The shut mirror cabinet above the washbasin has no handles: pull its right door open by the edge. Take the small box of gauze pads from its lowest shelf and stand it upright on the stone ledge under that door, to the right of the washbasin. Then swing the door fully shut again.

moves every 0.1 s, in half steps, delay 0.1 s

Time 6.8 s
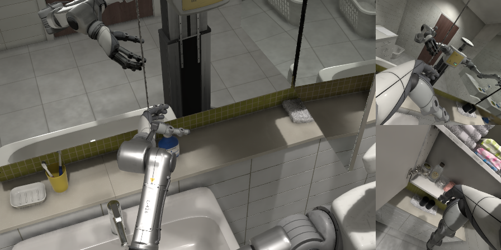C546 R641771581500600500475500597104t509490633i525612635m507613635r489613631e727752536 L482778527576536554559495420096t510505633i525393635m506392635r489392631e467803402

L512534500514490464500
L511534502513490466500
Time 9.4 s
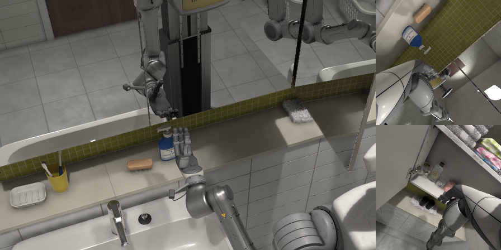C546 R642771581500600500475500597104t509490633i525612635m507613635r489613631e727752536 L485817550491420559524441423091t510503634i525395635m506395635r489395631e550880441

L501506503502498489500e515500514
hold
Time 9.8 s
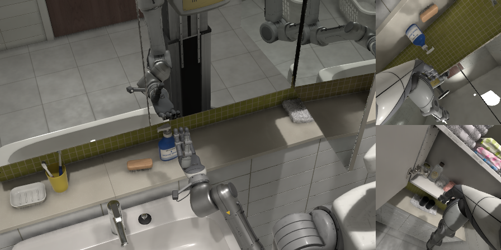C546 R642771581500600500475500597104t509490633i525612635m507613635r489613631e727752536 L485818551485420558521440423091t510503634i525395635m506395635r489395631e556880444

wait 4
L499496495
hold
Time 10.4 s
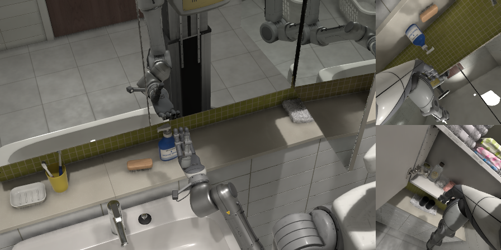C546 R642771581500600500475500597104t509490633i525612635m507613635r489613631e727752536 L485818551485420558521440423091t510503634i525395635m506395635r489395631e556880444

L498498496
hold
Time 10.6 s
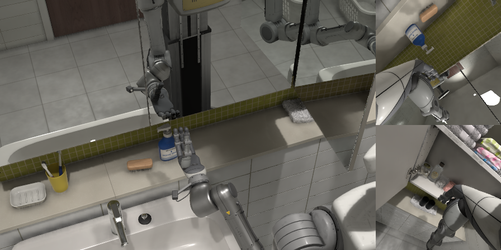C546 R642771581500600500475500597104t509490633i525612635m507613635r489613631e727752536 L485818550485420558521440423091t510503634i525395635m506395635r489395631e556880444

hold
L494500510e483498506
L488500528e467496513
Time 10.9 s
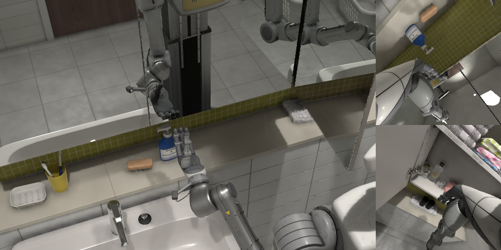C546 R642771581500600500475500597104t509490633i525612635m507613635r489613631e727752536 L485818550485420558521440423091t510503634i525395635m506395635r489395631e556880444

L478502552
L472504567
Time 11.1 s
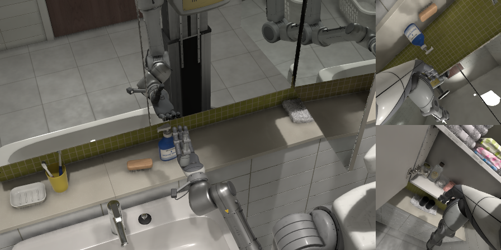C546 R642771581500600500475500597104t509490633i525612635m507613635r489613631e727752536 L484818553485420558521441422091t510503634i525395635m506395635r489395631e552879445

L472496567
L479484555500500500500
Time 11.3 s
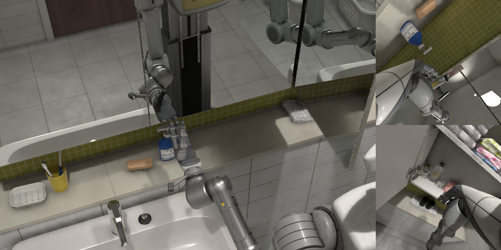C546 R642771581500600500475500597104t509490633i525612635m507613635r489613631e727752536 L481818560485419557522441422091t510503634i525395635m506395635r489395631e548878450

L488468528
L497460501
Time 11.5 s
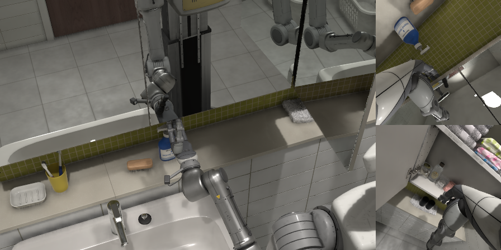C546 R641771581500600500475500597104t509490633i525612635m507613635r489613631e727752536 L479817567486419557522441422091t510503634i525395635m506395635r489395631e546876456

L504466481
L509480473501500498500t500501500i500499500m500499500r500499500
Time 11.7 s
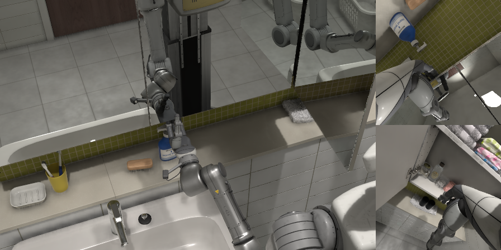C546 R642771581500600500475500597104t509490633i525612635m507613635r489613631e727752536 L478813568486419557522441422091t510503634i525395635m506395635r489395631e546875459

L510490464501502498500t500502500i500499500m500498500r500498500
L511494455502506497500t500501500i500503501m500499500
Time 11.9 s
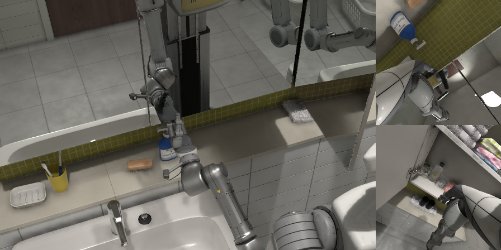C546 R642771581500600500475500597104t509490633i525612635m507613635r489613631e727752536 L479812565485419557521441422093t510503634i525392634m506395635r489394631e547876459

L511496443505512491500t499503500i500501501m500497500r500498501
L512498433505518487500t500501500i500503501m500499500r500500501e470512426
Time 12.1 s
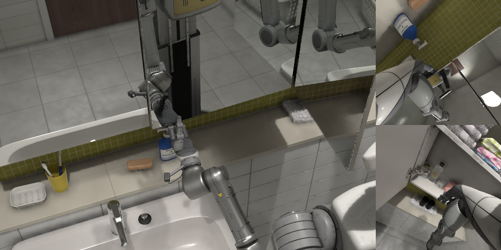C546 R641771581500600500475500597104t509490633i525612635m507613635r489613631e727752536 L480811562485420558519441422095t510504633i525391634m506394635r489392631e548877456

L513498424508524484500t499504500i500500501m500496500r500499501e456510406
L515500420509528482500t500501500i500501501m500498500r500502501e449506395
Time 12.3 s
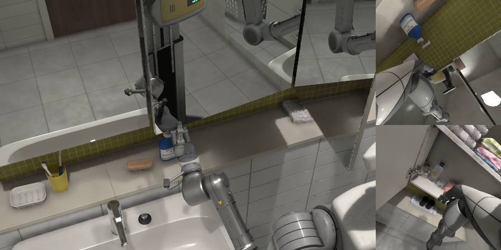C546 R642771581500600500475500597104t509490633i525612635m507613635r489613631e727752536 L481811555485419557512441420098t509506634i525391635m506393635r489388631e546878448

L518502420507532481500t499503500i500496500m500495500r500500501e445500385
R499498497 L522504420507534481500t500501500i500498500m500498500r500502501
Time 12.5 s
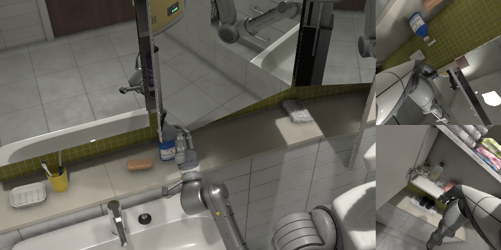C546 R642771581500600500475500597104t509490633i525612635m507613635r489613631e727752536 L483811547484419556500443418101t509508634i525391636m506391635r489386631e542879438

L526506425508534479500t500503499i500497499m500497500r500501501
L531508430506534478500t500501500m500499500r500503501
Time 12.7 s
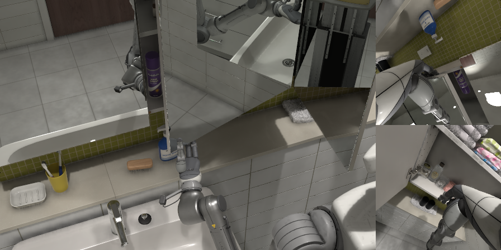C546 R642771581500600500475500597104t509490633i525612635m507613635r489613631e727752536 L485812539485419556486446417104t509509633i525389635m506388635r489385631e537878425

L533510433505534480500
L534510439505534480500i500497499e482478421
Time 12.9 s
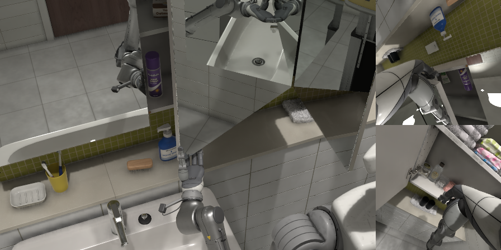C546 R642771581500600500475500597104t509490633i525612635m507613635r489613631e727752536 L488813532485418556472449418104t509510633i525391636m506388635r489386631e532876413

L538510444505534480500
L544508447507536481500r499501500
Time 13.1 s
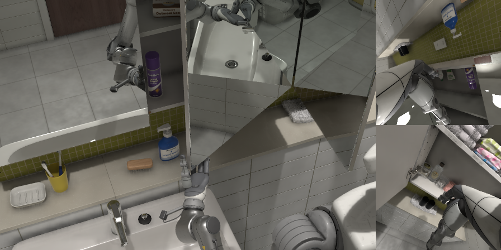C546 R642771581500600500475500597104t509490633i525612635m507613635r489613631e727752536 L492814526485419556459453422104t509510633i525391636m506388635r489387632e530874404

L548508452507536481500
L549508453507534481500
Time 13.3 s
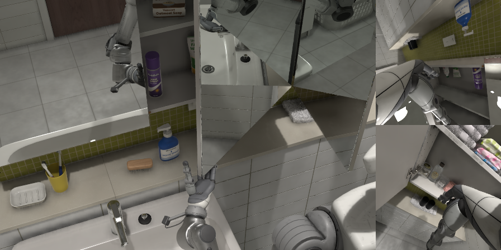C546 R641771581500600500475500597104t509490633i525612635m507613635r489613631e727752536 L496815521486419557447458426104t509510633i525390636m506388635r489387632e533873400

L554508457505534480500r499500500
L556508461505534480500
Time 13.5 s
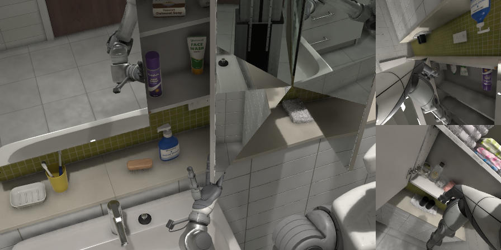C546 R642771581500600500475500597104t509490633i525612635m507613635r489613631e727752536 L502816516486419557435464433104t509510633i525390636m506388635r489388632e537873397

L558510465505534480500
L563510468505534480500e516494477
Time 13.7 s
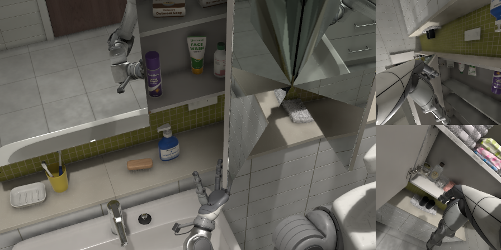C546 R642771581500600500475500597104t509490633i525612635m507613635r489613631e727752536 L508817512487419557425470440104t509510633i525390636m506388635r489388631e540873394

L568510473503534479500r500499500e501488471
L567510477502534480500
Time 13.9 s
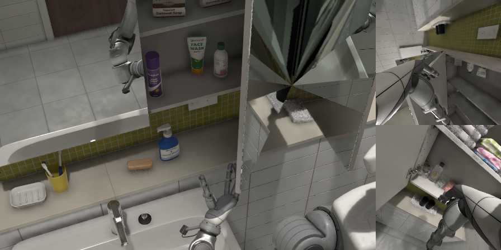C546 R642771581500600500475500597104t509490633i525612635m507613635r489613631e727752536 L514818509487419557417477449104t509510633i525390636m506388635r489388632e543872392

L565510481503532483500
L560508485502528485500
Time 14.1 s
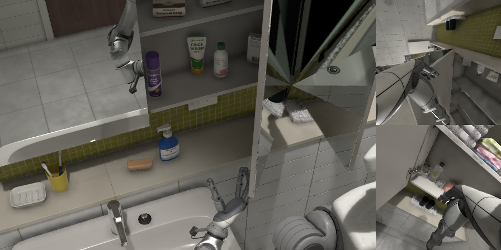C546 R642771581500600500475500597104t509490633i525612635m507613635r489613631e727752536 L521819507488419558410484459104t509510633i525390636m506388635r488387632e543871388

L558508488502526485500
L556506492501524487500
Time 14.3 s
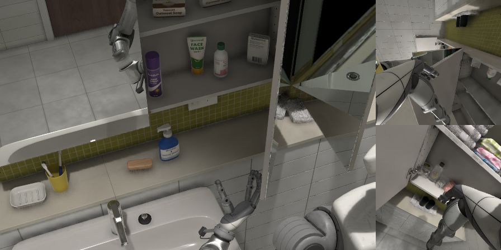C546 R642771581500600500475500597104t509490633i525612635m507613635r489613631e726752536 L528820505489420558406490469104t509510633i525390636m506388635r488387632e545871388

L551506493502520489500e499496495
L546504493501516491500e484492488
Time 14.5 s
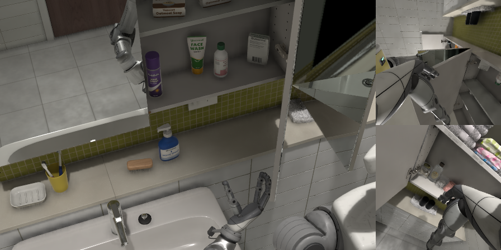C546 R642771581500600500475500597104t509490633i525612635m507613635r489613631e726752536 L534821505490420559403495477104t509510633i525390636m506388635r488387632e547871387

L542504492500514493500
L536504494500510496500
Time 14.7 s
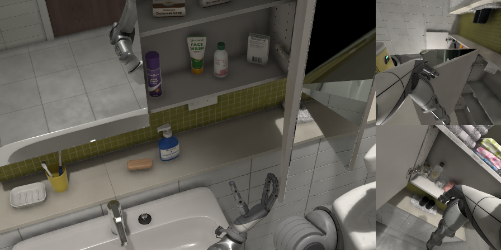C546 R642771581500600500475500597104t509490633i525612635m507613635r489613631e727752536 L539822504490420559402499482104t509510633i525390636m506388635r488387632e546870386

L532500493501506498500
L527498493
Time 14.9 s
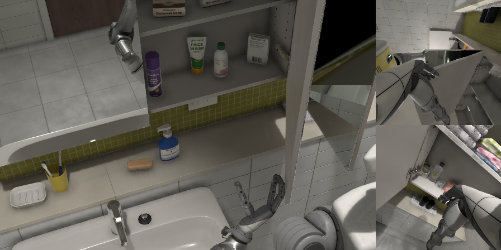C546 R642771581500600500475500597104t509490633i525612635m507613635r489613631e727752536 L543822504491420560401501486104t509510633i525390636m506388635r488387632e547870385

L519498495500502500500
L514500497
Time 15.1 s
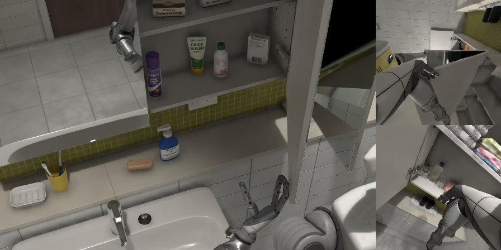C546 R642771581500600500475500597104t509490633i525612635m507613635r489613631e726752536 L546822503491420560401501487104t509510633i525390636m506388635r488387632e548870384

L507500497
hold
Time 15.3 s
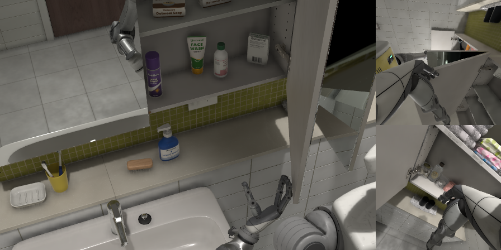C546 R642771581500600500475500597104t509490633i525612635m507613635r489613631e726752536 L548822503491420560401502488104t509510633i525390636m506388635r488387632e549870384

hold
L492496509500500504500t500499501i500499500m500501500r500502500
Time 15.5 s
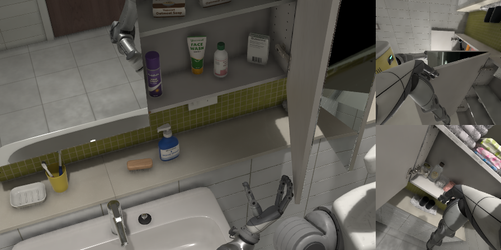C546 R642771581500600500475500597104t509490633i525612635m507613635r489613631e726752536 L548822503491420560401501488104t509510633i525390636m506388635r488387632e549870384

L486490524501498510500t500498501m500502500
L477482542505496519500t500495501m500501500r500502500
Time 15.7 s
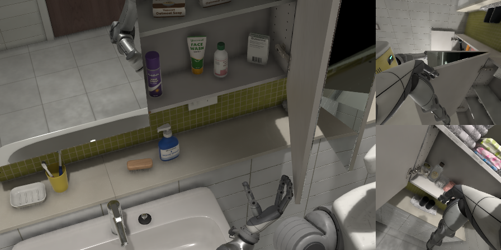C546 R642771581500600500475500597104t509490633i525612635m507613635r489613631e726752536 L548822504492420560401500488104t509510633i525390636m506388635r488387632e548870385

L473476556505496526500t500489502i500504501m500502500r500502500
L474472566505496534500t500499500i500502500m500502500
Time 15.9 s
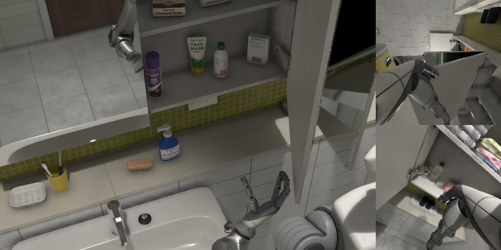C546 R642771581500600500475500597104t509490633i525612635m507613635r489613631e726752536 L546821508497419559401494486103t509508634i525389635m506389635r488389632e542871389

L480468568506496536500t499498501i500502501r500502500e409498578
L488466563505494538500t499490502i500506502m500505501e414490574
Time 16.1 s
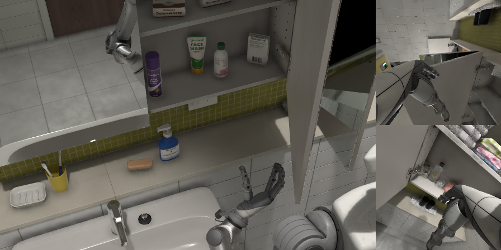C546 R642771581500600500475500597104t509490633i525612635m507613635r489613631e726752536 L543818515506418557403483485095t510503635i525392636m506390635r488390632e532872397

L497466556505494538500t500503499i500501499m500502500r500502500
L500466554505494538500t499504499i500500499
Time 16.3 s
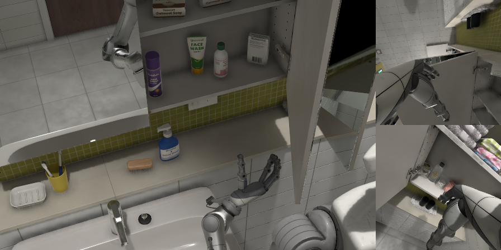C546 R641771581500600500475500597104t509490633i525612635m507613635r489613631e727752536 L542814522516418555406470483093t510501635i525393636m506392636r488391632e524871405

L499466556505496538500t499506498i500498498m500500499r500502500
L498466557505496538500m500501500
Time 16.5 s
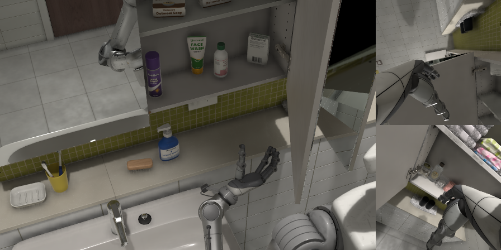C546 R642771581500600500475500597104t509490633i525612635m507613635r489613631e727752536 L542811528527420554412458480093t510503635i525394636m506393635r488392631e515869412

L499466556508496537500t500500499i500501500m500502500r500502500
L499466553508494537500t500498500i500503500m500502500
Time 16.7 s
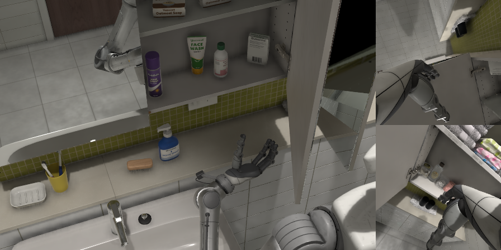C546 R642771581500600500475500597104t509490633i525612635m507613635r489613631e727752536 L543808535537423552419446478094t510504634i525394635m506393635r488393631e506865419

L500466551507494539500t500491501i500507501m500504500r500502500e437454570
L501468549507494539500t500498500i500501500m500501500
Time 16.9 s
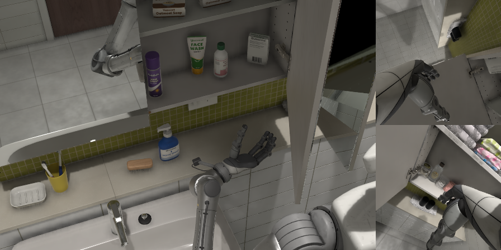C546 R641771581500600500475500597104t509490633i525612635m507613635r489613631e727752536 L543805541546427550427437475093t510504634i525395635m506395635r488394631e499861427

L501468549508496537500t500497500i500502500m500502500r500502500
L501468549508496537500t500503499i500498500r500501500
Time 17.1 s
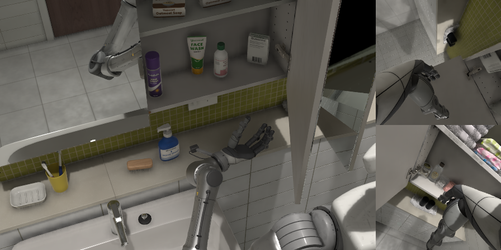C546 R641771581500600500475500597104t509490633i525612635m507613635r489613631e727752536 L543802546556433549437427472085t510499635i525399636m506397635r489395631e493856434

L501466549508496537500t499500500i500501500r500502500
L502468548508496537500t500493500i500505500m500503500
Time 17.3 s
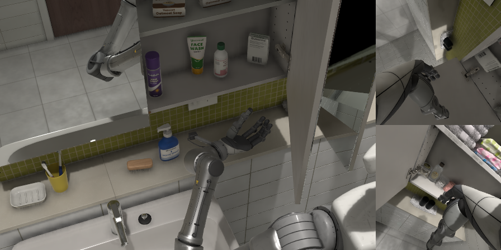C546 R642771581500600500475500597104t509490633i525612635m507613635r489613631e727752536 L543799551564439548448421468086t510500634i525398636m506397635r489396631e488850441

L502468548508496537500t500498500i500502500r500503500
L503468546508494537500t500498500i500501500
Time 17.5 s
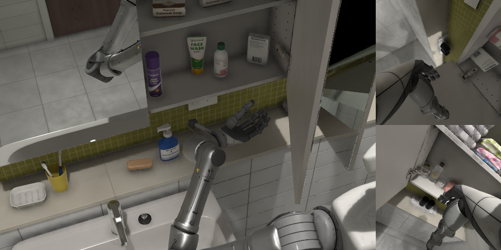C546 R641771581500600500475500597104t509490633i525612635m507613635r489613631e727752536 L544796557571447547460415465084t510499634i525400636m506398635r489397631e483844447

L502468543510494538500t500493500i500504500m500504500r500503500
L504472540510494538500t500502500i500499500m500501500
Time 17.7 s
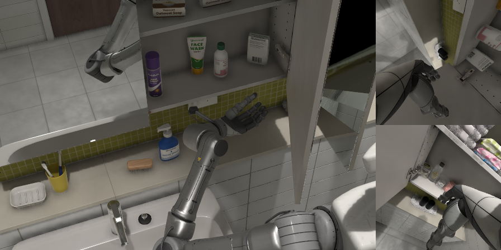C546 R641771581500600500475500597104t509490633i525612635m507613635r489613631e727752536 L544793562577456546472412462081t511497634i525401636m506400635r489399631e480837454

L503472537511494537500t500495500i500503500m500503500r500503500
L504474535511494537500t500502499i500501500m500501500r500501500
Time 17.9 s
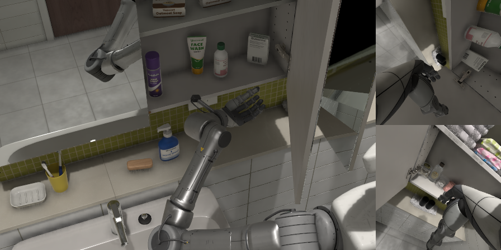C546 R642771581500600500475500597104t509490633i525612635m507613635r489613631e727752536 L544791567582465546485410458075t511494634i525403636m506402635r489400631e478831459

L504474535511494537500t500496500m500502500r500503500
L505476531511496537500t500484499i500509500m500506500r500503500
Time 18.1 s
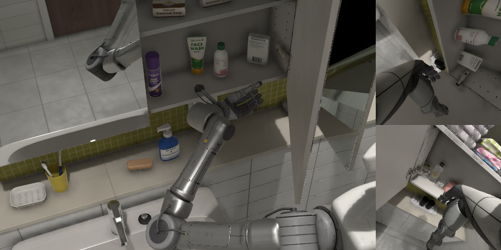C546 R642771581500600500475500597104t509490633i525612635m507613635r489613631e727752536 L545788571585474547498411455074t511493634i525404636m506403635r489402631e477826464

L506476529511496537500t500498500i500502500m500503500
L506480525512494538500t500499500i500501500m500502500r500503500
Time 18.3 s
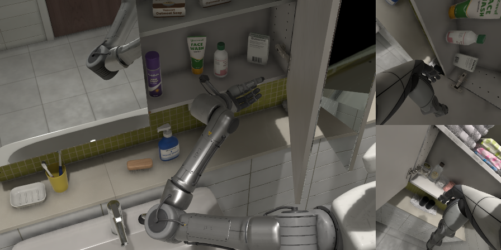C546 R642771581500600500475500597104t509490633i525612635m507613635r489613631e727752536 L545786575587484547510413451068t512489634i525406636m506405635r489404631e476821469

L507482520512492538500t499505500i500500499m500502500r500504500
L506484517511494537500i500502500
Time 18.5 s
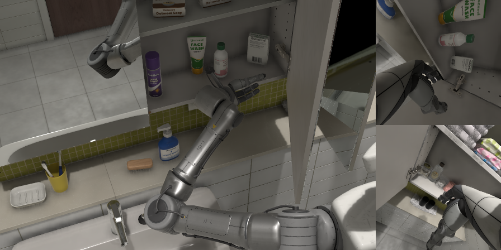C546 R642771581500600500475500597104t509490633i525612635m507613635r489613631e727752536 L546785578587494548523418448065t512488634i525407636m506407635r489405631e476816472

L505484515511494537500t500500499i500501500r500501500
L505486510512494535500t500498500i500503500m500503500r500503500
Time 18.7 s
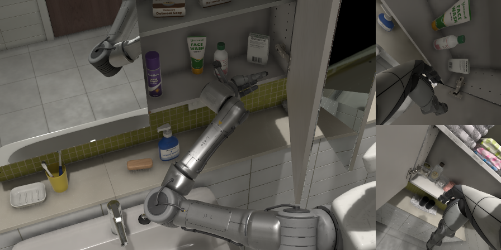C546 R642771581500600500475500597104t509490633i525612635m507613635r489613631e727752536 L546784580586504550535424446064t512489634i525409635m506408635r489408631e476812476

L507488509512496538500t500494500i500504500m500502500r500504500
L506490506512496538500t500499500i500501500r500501500
